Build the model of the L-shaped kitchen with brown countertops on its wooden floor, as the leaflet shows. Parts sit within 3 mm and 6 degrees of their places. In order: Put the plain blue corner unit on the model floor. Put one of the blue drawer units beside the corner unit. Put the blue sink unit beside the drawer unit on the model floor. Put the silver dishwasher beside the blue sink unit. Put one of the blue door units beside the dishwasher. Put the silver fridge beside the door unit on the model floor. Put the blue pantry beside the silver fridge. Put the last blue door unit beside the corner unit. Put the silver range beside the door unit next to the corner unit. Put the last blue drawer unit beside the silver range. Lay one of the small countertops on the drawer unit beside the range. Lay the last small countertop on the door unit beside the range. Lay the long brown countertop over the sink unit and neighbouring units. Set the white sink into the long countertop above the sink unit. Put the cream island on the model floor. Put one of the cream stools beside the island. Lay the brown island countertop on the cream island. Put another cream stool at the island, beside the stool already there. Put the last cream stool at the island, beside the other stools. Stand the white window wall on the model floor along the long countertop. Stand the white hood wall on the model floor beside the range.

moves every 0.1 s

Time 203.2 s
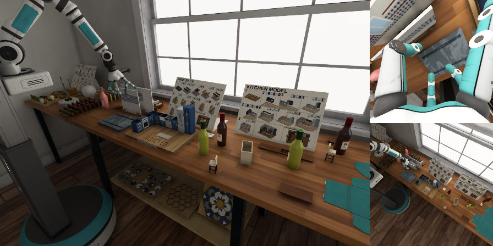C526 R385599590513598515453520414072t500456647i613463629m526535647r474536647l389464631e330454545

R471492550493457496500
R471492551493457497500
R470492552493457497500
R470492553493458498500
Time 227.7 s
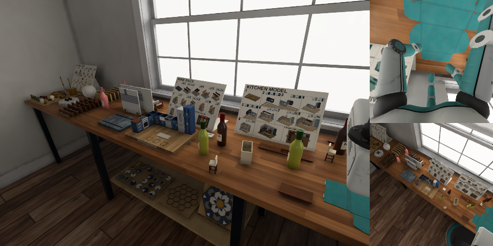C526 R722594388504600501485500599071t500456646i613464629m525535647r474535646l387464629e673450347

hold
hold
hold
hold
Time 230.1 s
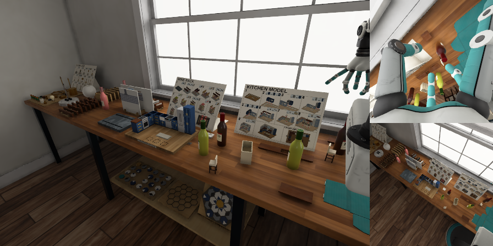C526 R695580472504600497439500421071t500456646i613464629m525535647r474535646l387464629e660476385

R496496511500494500500
R498497503501498500500
R500499499
hold
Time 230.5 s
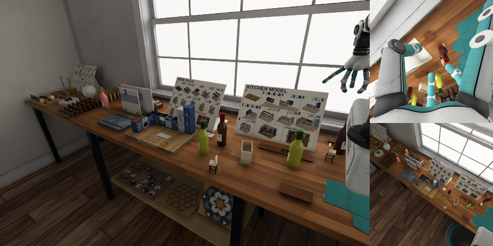C526 R694580474504600497442500419071t500456646i613464629m525535647r474535646l387464629e659478387

hold
hold
R502510499499498501500t500501500m499498500r501499500
R504522500498496502500m499499500l500500501
R504530500498496502500t500503499i498501502m498497499r502498499l504501503
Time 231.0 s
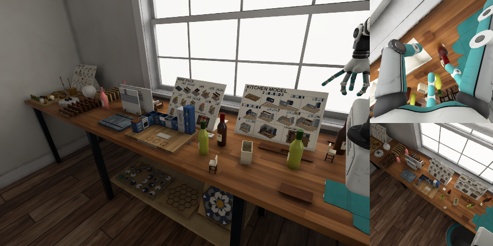C526 R694584475503600496444498417070t500457646i613464629m525534647r475535646l387463629e661482388

R502532499499497501500t500502500i500500499m499499500r501498500l501500501
R500533498t500503500i499500500m498498500r501498500l501500501
R500532498t500500501i501499499m500500501r500500501l497499497
R500532498l497499497
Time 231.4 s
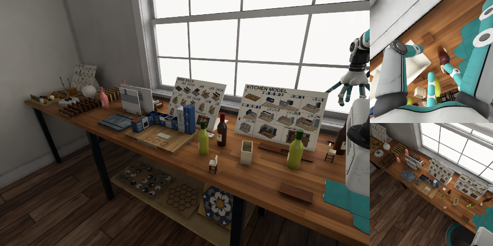C526 R695599475502600494446496416065t500460646i612464629m523533647r476533646l389464631e662491392

R500533498
R500533499l497499497
R500533499
R500533498
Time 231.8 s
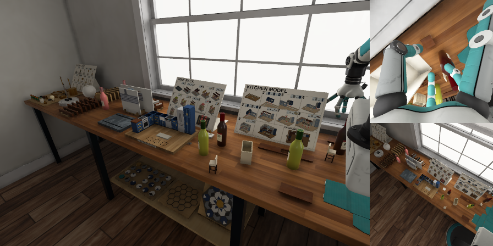C526 R695614475502600494446496416067t500459647i613463629m524533647r475534647l389464631e663501394

R500532498
R499532498
R498532499
R497529499
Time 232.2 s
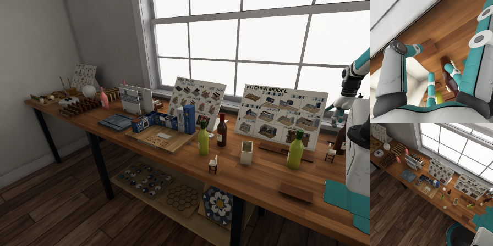C526 R694628475502600494446496416067t500459647i613463629m524533647r475534647l389464631e664512396

R498523499
R499512498
R500503498
hold
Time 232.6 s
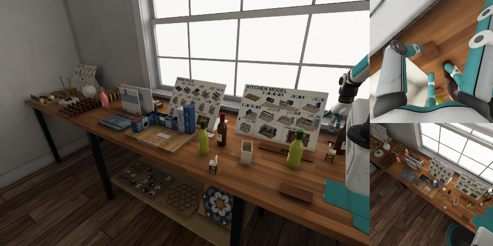C526 R694635475502600495446497416067t500459647i613463629m524533647r475534647l389464631e663517397

hold
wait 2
R498510498500500501500
R496522498
R496530497
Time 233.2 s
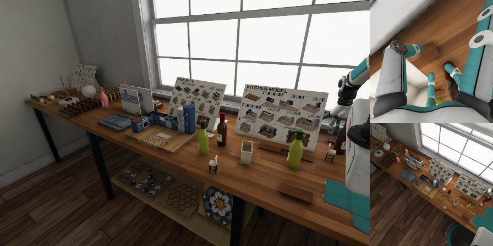C526 R693640475501600494446496416067t500459647i613463629m524533647r475534647l389464631e663522397

R496529499t500503500m498497500r501498500l498499498
R497524499t500506500m496495500r503495500
R498516498t500509500m495492500r505493500
R499507498t500506500m497495500r507491500
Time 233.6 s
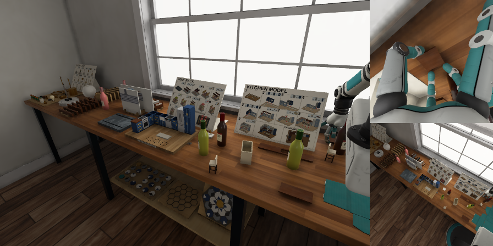C526 R692650475501600494446496416056t500465647i613463629m521529647r478530647l388463630e663533396

Rt500506500m496495500r504496500
R500500498t500503499m498497499r501498499
Rt500505498i498501502m498496498r500498498l502501502
Ri496502503r500497498l504501503
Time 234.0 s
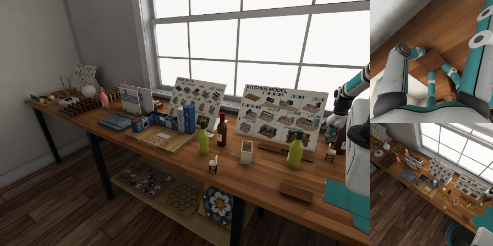C526 R692651475502600495446496416052t500466647i612464630m519528647r480528647l389464631e662533396

Rt500504498i496502504l504502504
R500498498i496502504l503501502
R501491497i495502504
R503482498i498500502m499496499
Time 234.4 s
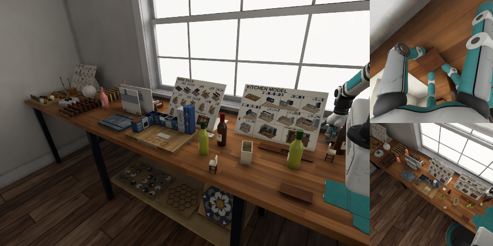C526 R692649475501600495446496416052t500466647i605466636m519527647r480528646l394465635e663532397

R506472498i499500500l504501503
R507464497i499500501m500496499
R508454498
R508447498i497501502l502501502
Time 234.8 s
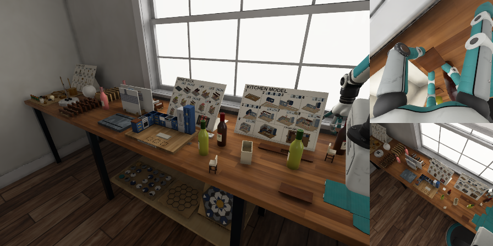C526 R695632474501600495446497416052t500466647i605466636m519527647r480528646l397466637e664517397

R507441498i501500499
R506438498
R503436498i499500500r500497500l499500499
R501437498
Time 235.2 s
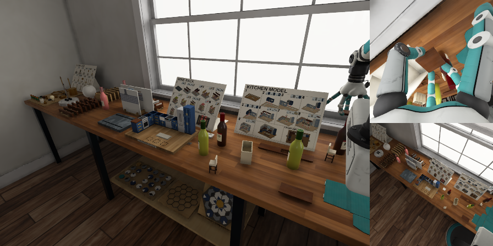C526 R697606474502600495446497416052t500466647i604466637m520527647r480528647l398467638e664498393

R500439498i497501502
R500443498500501500500r500497499l501500500
R496451497500505500500
R489460496500510500500
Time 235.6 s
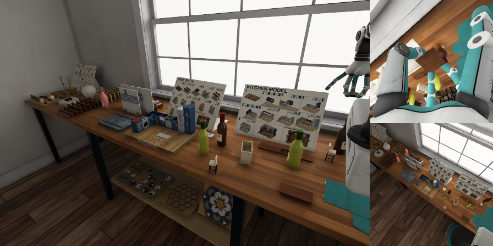C526 R696584474502600496442497419052t500466647i602467638m520527647r480527647l398467638e662483388

R477471494500518500500
R466480491500525500500
R456490488500532500500
R451498487501538500500
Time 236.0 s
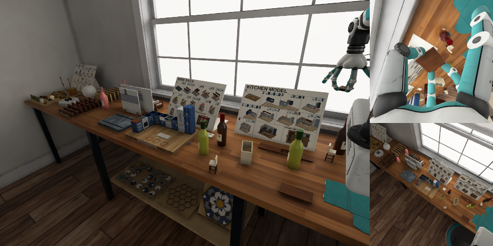C526 R680577470500600496414498448052t500466647i602467638m519527647r480527647l398467638e655472384

R449501486501541501500
R449501486500542501500
R450501487500543501500
R450502487500542501500
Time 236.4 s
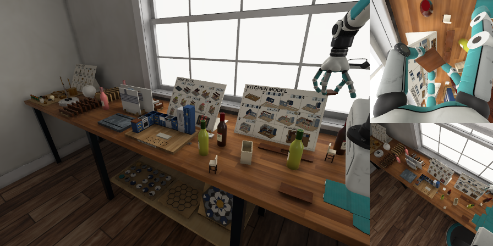C526 R658578466498600498400498509052t500466647i602467638m519527647r480527647l398467638e646464380

R448503486499541501500
R448507486499538501500
R458517489499530501500
R472525492500521501500
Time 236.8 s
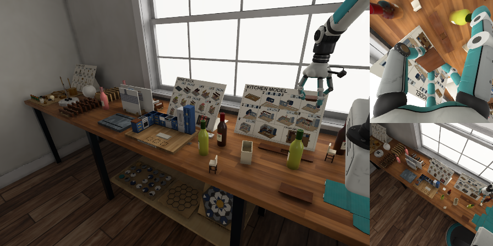C526 R638584461496600498417497555052t500466647i602467638m519527647r480527647l398467638e637461379

R486527495500512501500
R495521497
R499512498
hold
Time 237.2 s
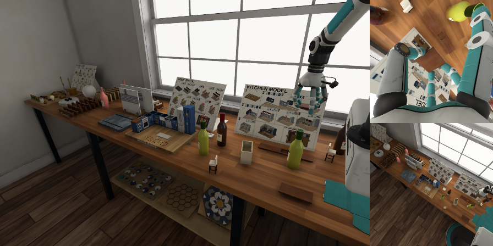C526 R635592461495600499421497561052t500466647i602467638m519527647r480527647l398467638e636465382

hold
hold
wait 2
B499502500
B497506500
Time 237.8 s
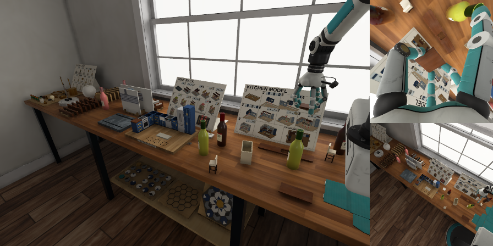C526 R635592461495600499421497561052t500466647i602467638m519527647r480527647l398467638e636465382

B495511500
B492516500
B490521500
B488525500
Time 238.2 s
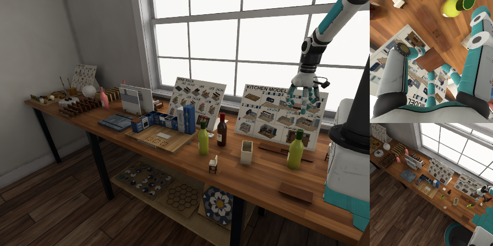C526 R627592462495600499421497561052t500466647i602467638m519527647r480527647l398467638e628465383

B487529500
B485532499
B484535499
B482539500
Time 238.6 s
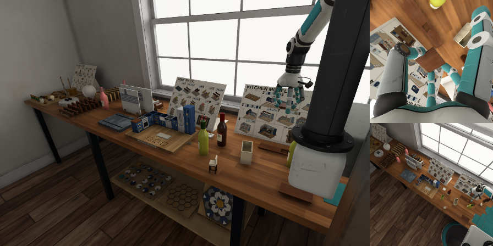C526 R612592465495600499421497561052t500466647i602467638m519527647r480527647l398467638e614465386

B480542500
B479544500
B478546500
B478547500
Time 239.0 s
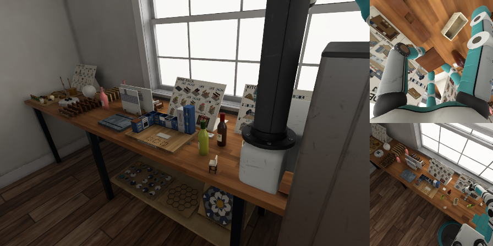C526 R591592469495600499421497561052t500466647i602467638m519527647r480527647l398467638e594465390

B478548499
B477549499
B477550500
B477549500
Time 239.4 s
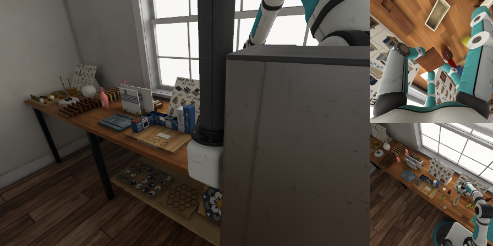C526 R568592474495600499421497561052t500466647i602467638m519527647r480527647l398467638e571465394

B477548500
B478547499
B479545499
B480543500
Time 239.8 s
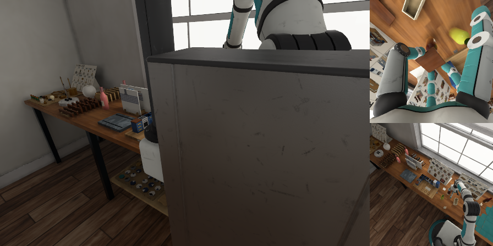C526 R547592478495600499421497561052t500466647i602467638m519527647r480527647l398467638e549465399

B481541500
B482538500
B483535500
B485531500
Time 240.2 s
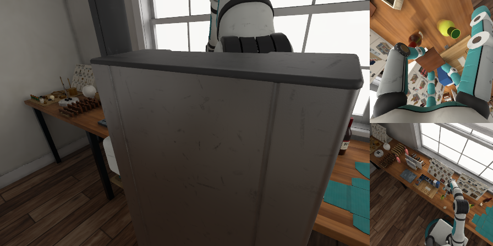C526 R529592481495600499421497561052t500466647i602467638m519527647r480527647l398467638e531465402

B487527499
B489523500
B491519500
B493515500
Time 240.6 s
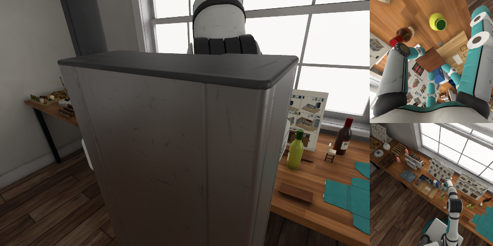C526 R519592483495600499421497561052t500466647i602467638m519527647r480527647l398467638e520465404

B496510500
B498506500
B500505500
B503511500
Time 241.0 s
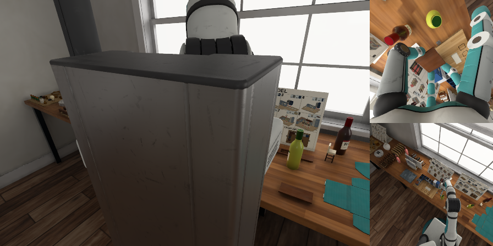C526 R517592484495600499421497561052t500466647i602467638m519527647r480527647l398467638e517465405

B506522500
B509534500
B512545500
B514554500
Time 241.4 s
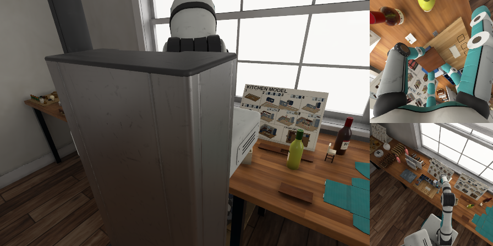C526 R506592497495600499421497561052t500466647i602467638m519527647r480527647l398467638e508465416

B515559500
B516562500
B516563500
B516561500
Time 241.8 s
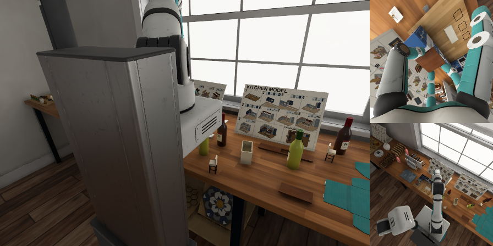C526 R489592519495600499421497561052t500466647i602467638m519527647r480527647l398467638e491465437

B515556500
B513550500
B510541500
B508531500
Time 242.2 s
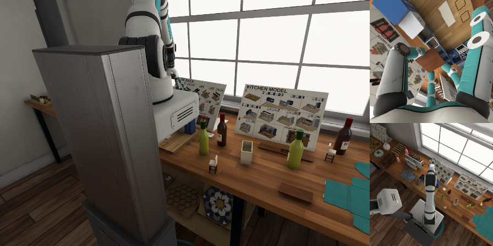C526 R475592535495600498421497561052t500466647i602467638m519527647r480527647l398467638e477464454

B505519500
hold
hold
hold
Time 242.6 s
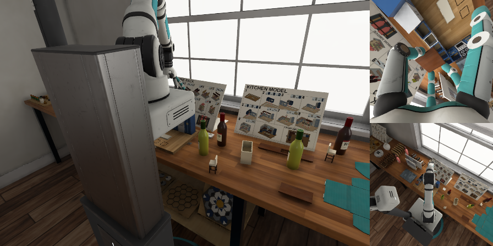C526 R474591537495600499421497561052t500466647i602467638m519527647r480527647l398467638e474464458

hold
hold
hold
hold
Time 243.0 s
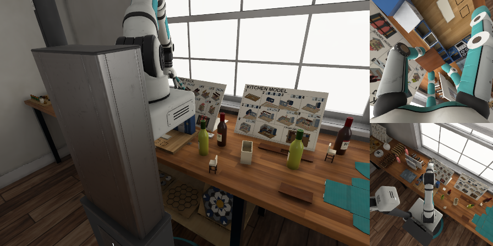C526 R473592537495600499421497561052t500466647i602467638m519527647r480527647l398467638e474465458

hold
R492505501
R482512505
R472519508
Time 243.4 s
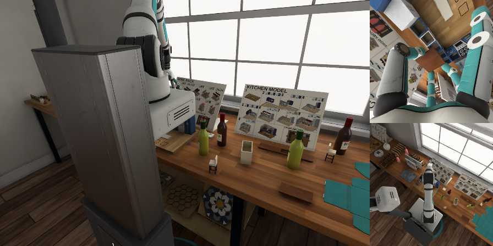C526 R469595539495600499421497561052t500466647i602467638m519527647r480527647l398467638e472467460

R467523510
R461528512
R457531513
R455532513
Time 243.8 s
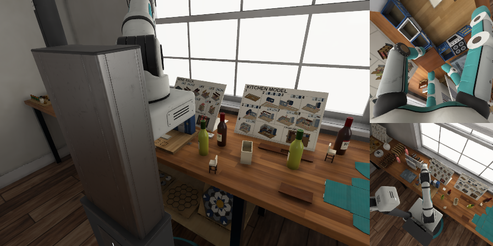C526 R451608545495600498421497561052t500466647i602467638m519527647r480527647l398467638e464478467

R457531513501499500500
R464529511
R472527508
R482524505
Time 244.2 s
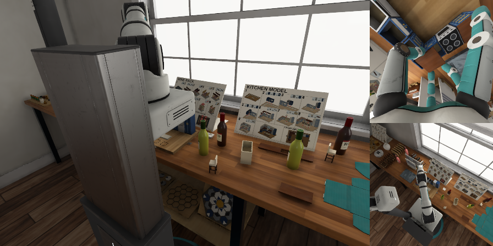C526 R437621550496600498421498561052t500466647i602467638m519527647r480527647l398467638e455492472

R490521502
R496512500
R499504499
hold
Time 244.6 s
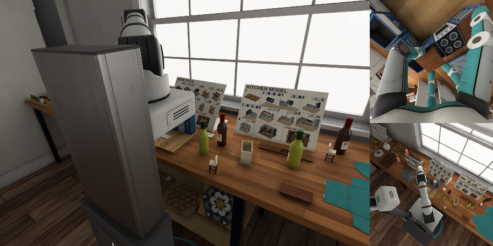C526 R435626551495600499421497561052t500466647i602467638m519527647r480527647l398467638e454498474

R501499498
hold
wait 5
R501498498
hold
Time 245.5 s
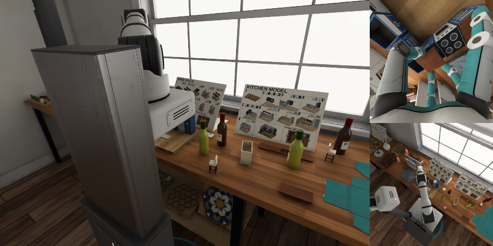C526 R435626550495600499421497561052t500466647i602467638m519527647r480527647l398467638e454498474

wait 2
R499500498
R498502497499500500500
R498503497
R498504497
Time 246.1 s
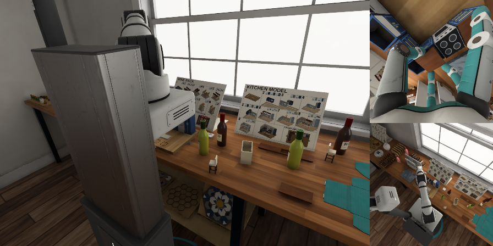C526 R435627550495600498421498561052t500466647i602467638m519527647r480527647l398467638e454499474

R499504497
R499504498499501499500
R499504498
R500505498500500500500
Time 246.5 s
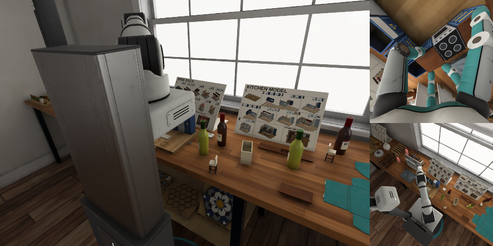C526 R434630550496600497421499562052t500466647i602467638m520527647r480527647l398467638e453501475

R500504498
hold
R500500499
hold
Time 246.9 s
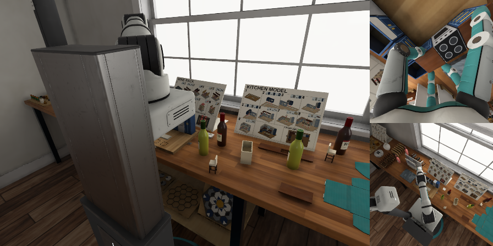C526 R434631549496600497421499561051t500466647i602467638m519527647r480527646l398467638e453502475

hold
Rt500503499m500498499r499498499
Rt500501500m500499500r500499500
Rt500499500m500501500r500501500
Rm501501500r499501500
Rt500499500m501501500r499501500
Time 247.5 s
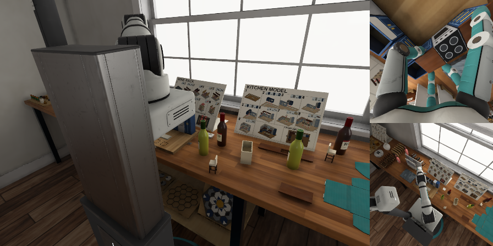C526 R434631550496600497421499561055t500464647i602467638m520528647r479528646l398467638e453502475

Rt500499500m501501500r499501500
Rt500496500m502503500r498503500
Rm502503500r498503500
Rt500498500i504498497m503503500l495499497
Ri507497494m502502500l492498494
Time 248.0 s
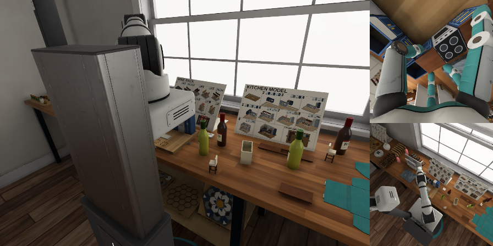C526 R434631550496600497421499561062t500460647i604466636m523531647r477531646l395466636e453502475

R500497498t500499500i508497493m502502500r499502500l492497494
R501490498t500498500i507498495m501502500r498502500l494498495
R501483499
R500478499i503499498r499501500l499499499
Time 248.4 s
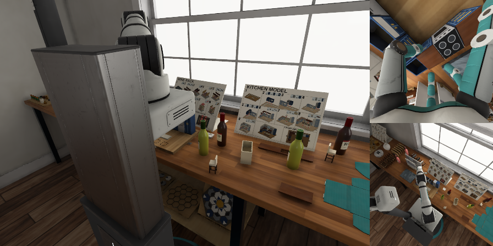C526 R434626550496600497421498561066t500459647i612463630m524533647r476533646l390464632e453499474

R500474498t500499500i501500499m501501500r499501500l497499497
R500467498l497499497
R501459498
R502449498i503499497
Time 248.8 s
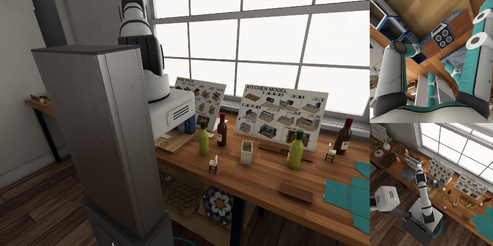C526 R434612549496600497421498561068t500458647i610464632m525534647r475534646l388464630e454490471

R508445495500502500500
R525453486500505500500
R543467477499508499500
R555484472499510499500
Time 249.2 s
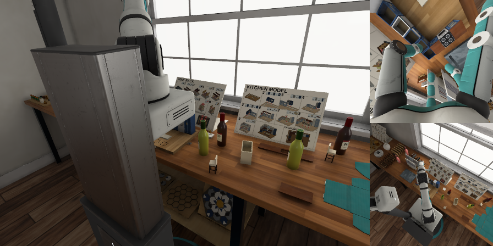C526 R447594543496600498427499568068t500458647i612464630m525534647r475534646l389464630e460473463

R559496471499511499500
R560501470499512499500
R559501470500513499500
R560501469500513499500
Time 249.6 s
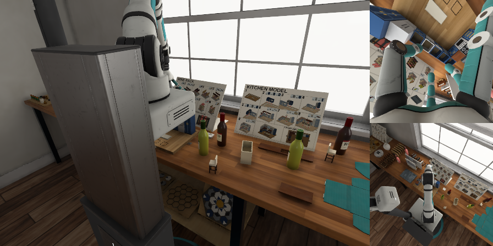C526 R472595530496600498440499580068t500458647i612464630m525534647r475534646l389464631e471463457

R560501469499514499500
R560501469499514499500
R560501469500515499500
R560501469500515499500
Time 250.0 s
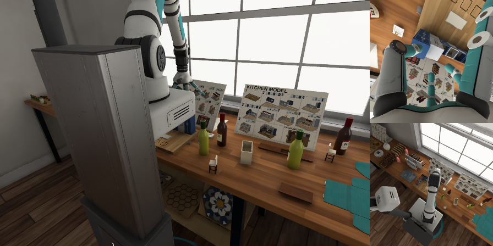C526 R498596517496600499459500591068t500458647i612464630m525534647r475534646l389464631e483458451

R559501469499515499500
R559501469499516498500
R560501470500516498500
R560501470500516499500
